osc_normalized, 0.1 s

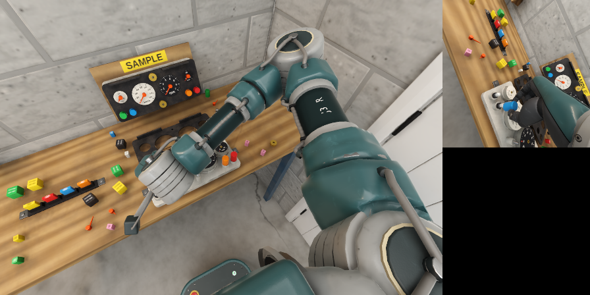R 399 16 97, 13 -21 -97, 83 55 -1, 8, tips 15 29 124, 16 61 126, 7 45 63, -10 42 56, -22 41 51. Base. Camera 119 -32 596, 51 -24 -82, -43 -90 0

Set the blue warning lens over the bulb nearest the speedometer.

[-0.001, 0.004, -0.003, 0.000, 0.000, 0.000, 1.00, 0.000, 0.000, 0.000, 0.000, 0.000, 0.000, 0.000, 0.000, 0.000, 0.000, 0.000, 0.000, 0.000, 0.000, 0.000, 0.000, 0.000, 0.000]
